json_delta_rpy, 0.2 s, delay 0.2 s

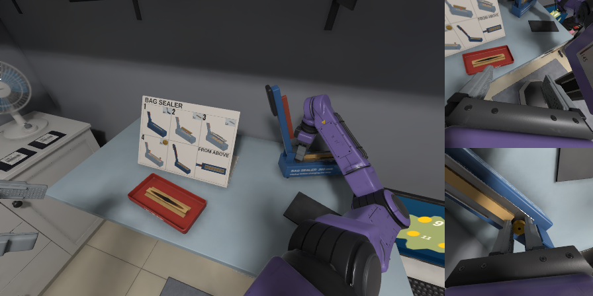R 283 -676 940, -1 -1 -100, -15 99 -1, 24. L 450 46 1167, -22 -75 -62, -97 26 3, 94. Base. Camera 111 -60 1452, 54 -53 -65, -71 -71 0

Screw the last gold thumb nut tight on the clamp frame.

{"right": {"position": {"x": 0.5, "y": -2.4, "z": -0.1}, "rotation": {"roll": 0.0, "pitch": 0.0, "yaw": 22.7}, "grip": 0.41}}
